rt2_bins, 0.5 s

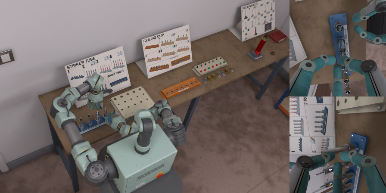R 468 -85 103, 89 0 -46, -40 49 -77, 14, tips 0 -15 146, 13 7 146, -13 8 147. L 532 -17 171, 0 0 -100, -93 -37 0, 9, tips 0 13 147, 11 -6 146, -11 -6 147. Base. Camera -476 455 1687, 48 -40 -78, -52 -85 11

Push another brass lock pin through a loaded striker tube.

0 133 51 120 127 203 127 230 128 128 128 128 128 128 128 128 128 128 128 128 128 128 128 237 128 128 128 128 128 128 128 128 128 128 128 128
